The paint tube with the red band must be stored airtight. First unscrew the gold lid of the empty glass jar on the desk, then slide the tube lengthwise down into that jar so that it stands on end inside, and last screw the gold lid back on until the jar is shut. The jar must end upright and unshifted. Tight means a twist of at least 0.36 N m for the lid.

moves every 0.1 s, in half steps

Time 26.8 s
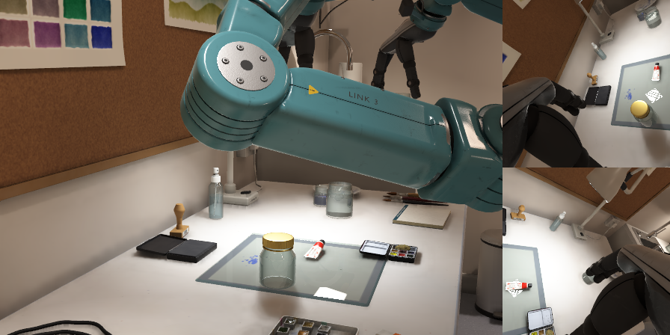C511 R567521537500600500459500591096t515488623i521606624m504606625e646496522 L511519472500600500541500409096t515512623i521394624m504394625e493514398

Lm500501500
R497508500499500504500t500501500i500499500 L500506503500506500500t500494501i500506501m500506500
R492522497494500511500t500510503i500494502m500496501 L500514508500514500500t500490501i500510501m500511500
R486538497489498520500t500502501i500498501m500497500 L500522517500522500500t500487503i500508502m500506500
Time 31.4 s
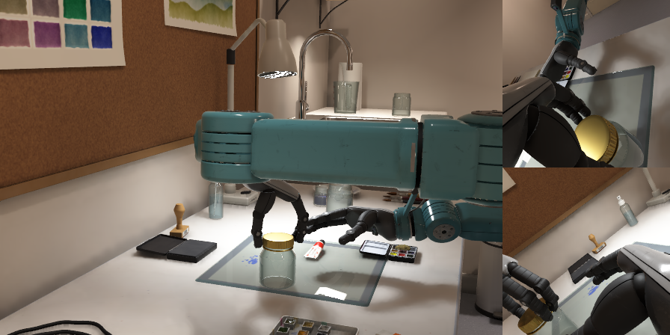C511 R534589526415521452451500587096t515492624i521602625m504603626e658580519 L511588514500600500410500456063t515493624i521414625m504415625e493534437

R449538474 Lt500488500i500512500m500512500
R452538474 Lt500489500i500512500m500511500
R460532480 Lt500497500i500501500m500500499
R473520487 Lt500490499i500503499m500501499
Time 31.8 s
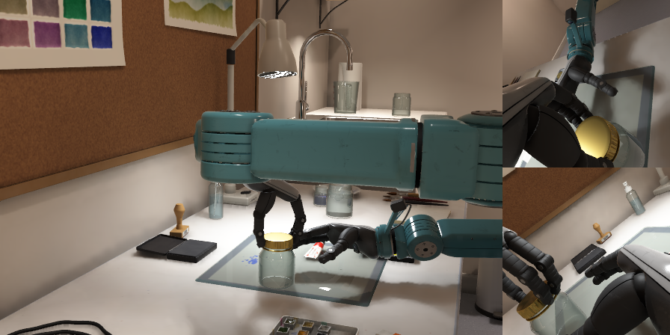C511 R524597521415521452451500587096t515492624i521602625m504603626e648583512 L511588514500600500410500456052t515490625i521423626m504423626e493534437

Lt501483498i499507498m500502498
R499502499 Lm500505499
Lt501483498i499512499m500508499
Rt500501501i500499501
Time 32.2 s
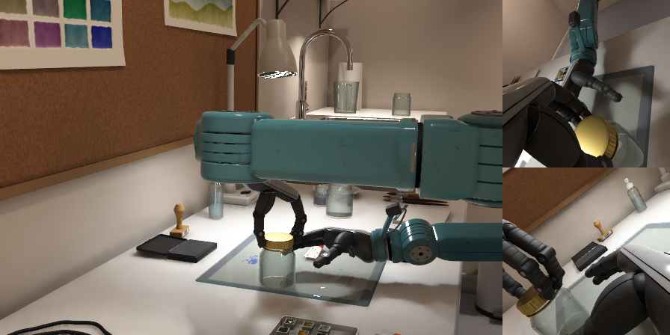C511 R523598521415521452451500587096t515492624i521602625m504603626e646584511 L511588514500600500410500456051t515487624i521421625m504421625e493534437

R486504491t500507500i500494500m500496499 L500498500
R460510477i500494500m500496499 Li500511498m501507498
R439514467t500505500m500495500 L497498500
R432514463t500505500i500497500m500494501
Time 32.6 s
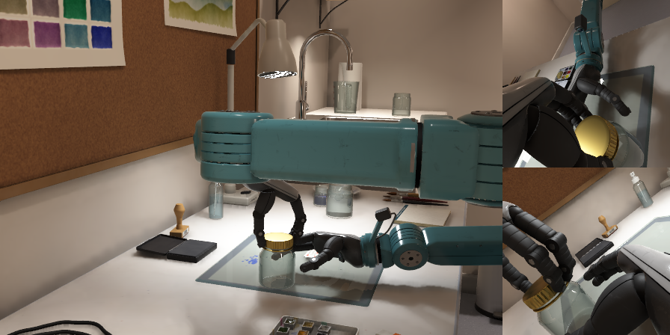C511 R516600517415521452451500587084t515498624i521596625m504599625e639583506 L510588514500600500410500456050t516488625i521422625m504422625e493534437

R441514469t500506500i500495500m500494500
R455512474t500506500i500495500m500495500
R472508483t500506500i500496500m500495500
R482504490t500506500i500496500m500495500
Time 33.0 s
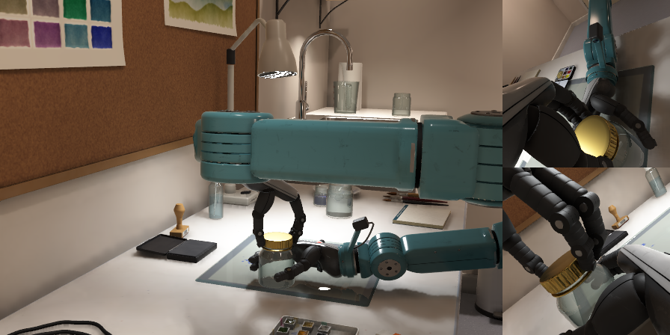C511 R506602511415521452451500587072t515505624i521591625m504592625e627580498 L510588514500600500410500456050t516488625i521422625m504422625e493534437

Rt500505500i500495500m500495500
Rt500505500m500495500
R500500500t500504500i500495500m500495500
Rt500504500i500495500m500495500
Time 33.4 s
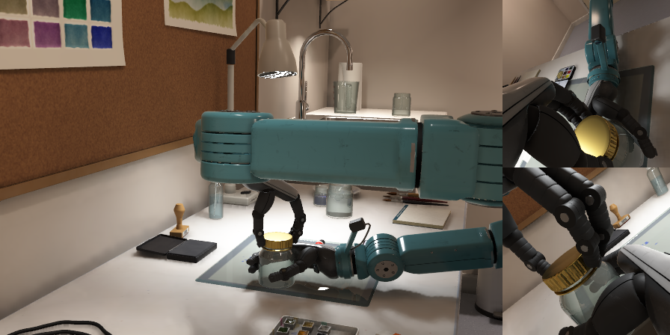C511 R505602511415521452451500587060t515511624i521586625m504586625e626579497 L510588514500600500410500456050t516488625i521422625m504422625e493534437

Rt500504500i500495500m500495500
Rt500504500i500495500m500495500
Rt500504500i500495500m500495500
Rt500499500i501500500m500495500
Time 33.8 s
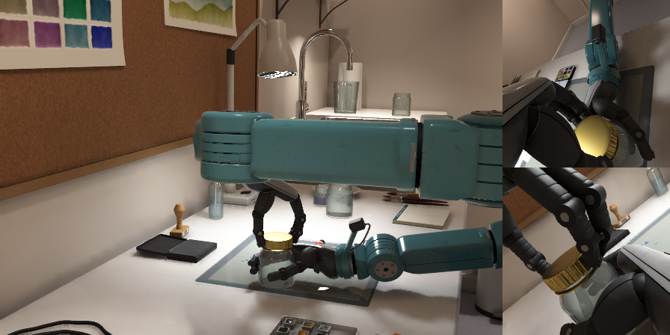C511 R504603511415521452451500587050t515514624i521580625m504579625e626579497 L510588514500600500410500456050t516488625i521422625m504422625e493534437

Rt500498500i500501500m500495500
Rm500495500
Rm500495500
Rm500495500
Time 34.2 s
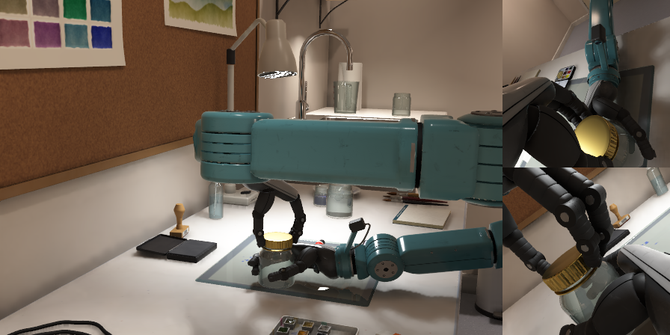C511 R504603511415521452451500587050t515513624i521581625m504573625e626579497 L510588514500600500410500456050t516488625i521422625m504422625e493534437

Rm500495500
Rm500498500
Rt501517498i500490499m500496498
Rt502532493i500480497m500492497
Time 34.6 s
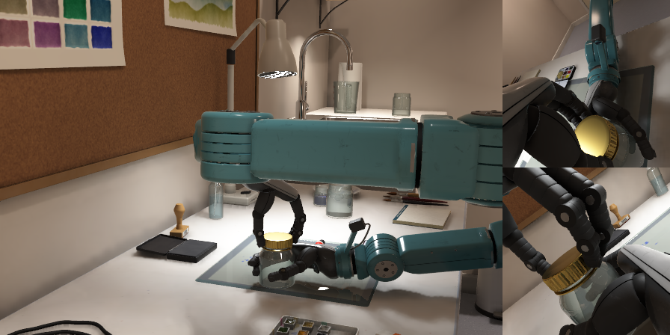C511 R504602511415521452451500587045t515515624i521579625m504570625e626579497 L510588514500600500410500456050t516488625i521422625m504422625e493534437

Rt503540488i499475494m500487495
Rt503534490m500486495
R500500500t503531491i499481496
Lt501472494i499518497m500510498
Ri500483497 Lt502461489i499525494m500514496
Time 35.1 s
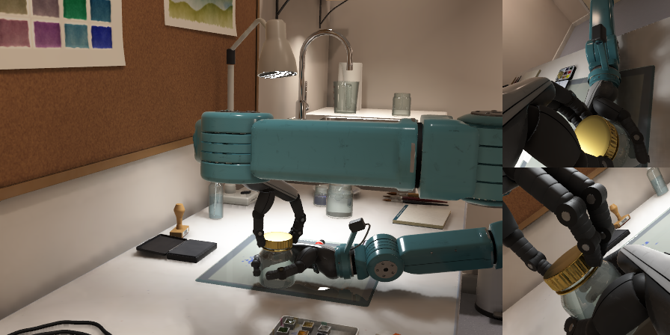C511 R504602511415521452451500587034t515522623i521572623m504569625e626579497 L510588514500600500410501456050t516487625i521422625m504422625e493534437

L501498499500494500500t502460488m500515496
L500498500500482500500t502459488i499527493m501516496
L500498500500470500500e492488475
L500498500499464501500t504460488
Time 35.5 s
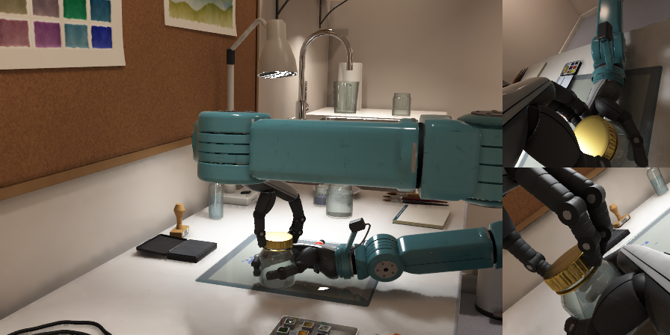C511 R504602511415520452451500587034t515522623i521572623m504569625e626579497 L511588514501600500416501446049t512486624i523423625m504422625e492533434

L499498501499460501500
L499498501500454500500t510460488
L497498503501446501500t513460488m500517495
L496498501501436501500t517460488
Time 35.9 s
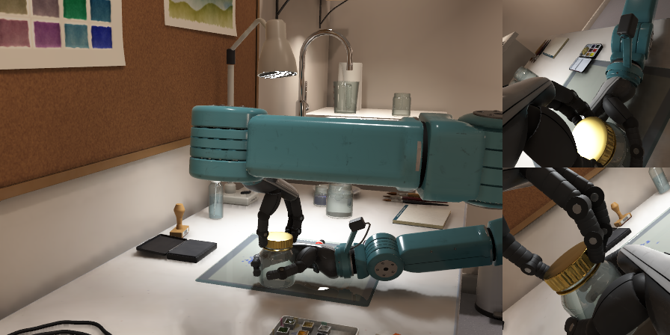C511 R504602510415520451450500586034t514522622i522573623m504569625e626578499 L511588514501600500436500423047t505485623i524424625m505422625e490531427

L496498501501428501500t519460488e496478467
L497498500500422500500
L499498499499418501500t520460488
L501500499497416500500
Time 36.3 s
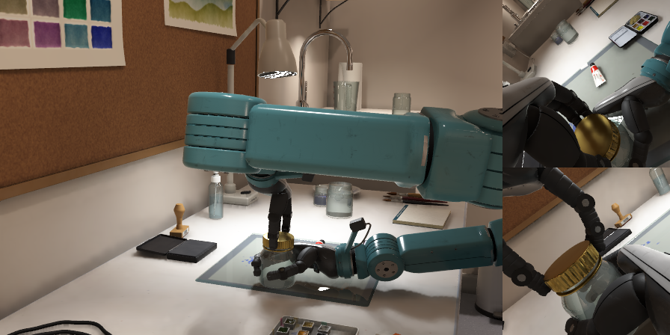C511 R505602510415521451450500587034t514522622i522572623m504569625e626578498 L510588514500600500484500401048t516486624i523422625m504424625e490527421

Rt506532491m500487494 L503498500500416500500t509460487i497528492m500514496
L506498500500412500500
L506498500499402501500t503460488
L506498500497396500500
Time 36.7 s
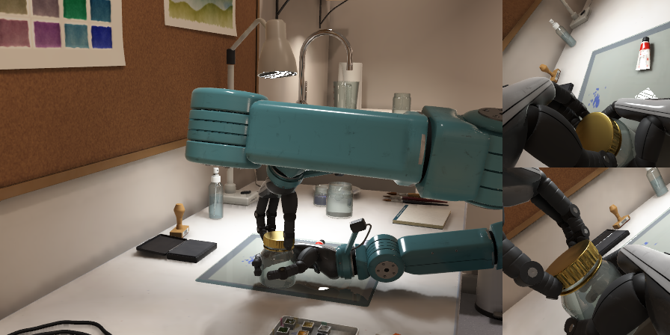C511 R505602511414520452451499587034t515521622i522572623m504568624e626579497 L510588514501600500539500408047t521486624i520421625m503425625e490527426

L504498501500394500500e525494591
L504498501499394501500t501461488
L504498501499394501500e539494596
L503496500499402501500t500461488
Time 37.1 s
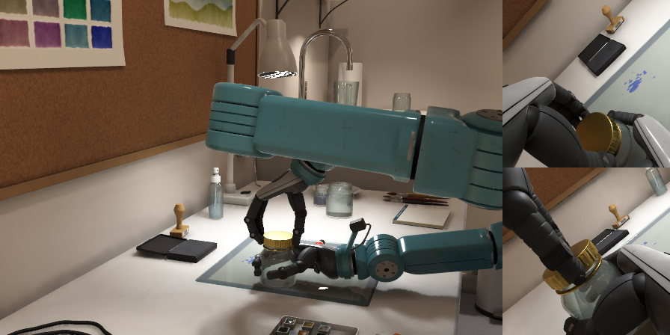C511 R505603511414520452451500587034t515521623i521572623m504568624e626579498 L510588514501600501595499469048t520486624i520421625m503425625e496526444

L503496500499420501500
L501498501497446503500e528496545
L501498501497474503500t501461488i500529493
hold
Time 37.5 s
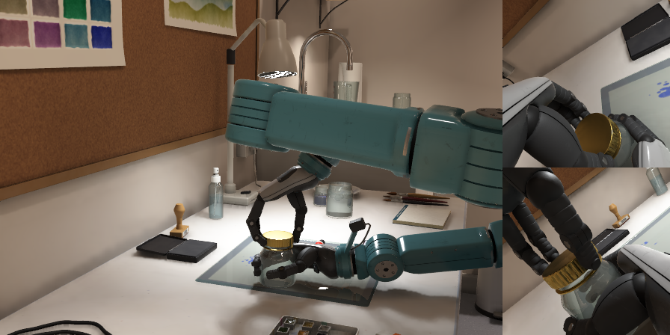C511 R505602511415520452451500587034t516521623i521572623m504568624e626578498 L510587514500600501600500510048t518486624i520421625m503424625e501525454

hold
hold
Lt500477496i500516497m501508498
Lt500498500i500502500m500501500
Lt500501500i500499500m500499500
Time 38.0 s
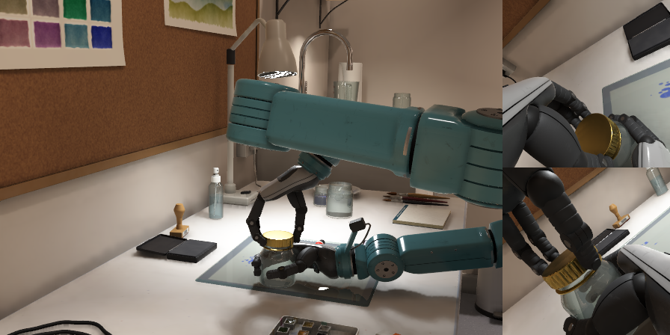C511 R505602511415520452451500587034t516521623i521572623m504568624e626579497 L510587514500600500599500510049t517487624i521421625m503424626e502525454

Lt500501500i500498500m500499500
Lt501501500m500498500
Lt501502500i500498500m500498500
Lt500507499i500493500m501493499
